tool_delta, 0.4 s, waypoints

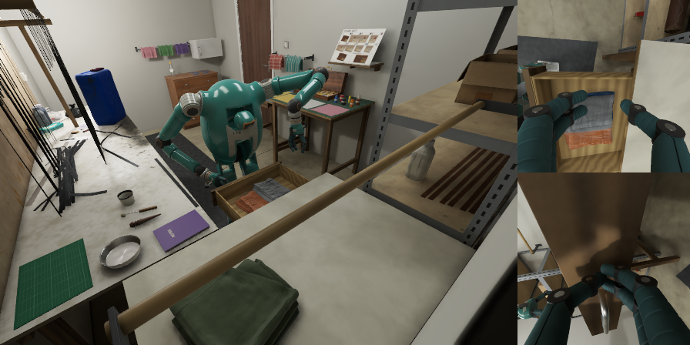R -209 811 1098, 83 20 -52, -14 98 16, 0, tips 0 -4 144, 12 4 146, -12 4 146. L 187 597 1134, 11 98 -14, 57 -18 -80, 45, tips 0 32 146, 12 -30 147, -12 -30 147. Base. Camera 1554, -3 54 84, 100 5 0

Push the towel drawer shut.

R520489547500500500500t500501500i500500500m500499500 L500500500500500500501t500500500i500500500m500500500 B500500500
